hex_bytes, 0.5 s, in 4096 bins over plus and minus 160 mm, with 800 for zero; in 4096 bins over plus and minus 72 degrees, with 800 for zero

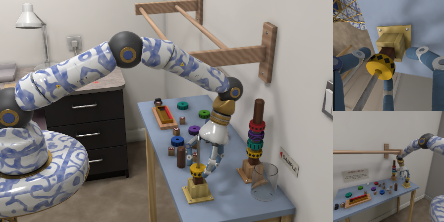R 99 705 981, -31 92 -23, 88 19 -44, 65, tips 0 -40 147, 35 20 147, -35 20 147. Base. Camera 799, -1 46 89, 100 1 0

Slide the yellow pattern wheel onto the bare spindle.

8078068108008008009C980082F8007E77F88068287FA800800800800
